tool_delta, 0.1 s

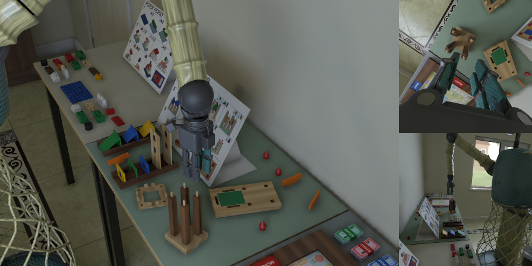R -22 873 1050, -1 100 0, 61 1 79, 34. Base. Camera 1140, -1 58 81, 100 2 0

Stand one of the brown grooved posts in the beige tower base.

R499499524499499510500 B500500500
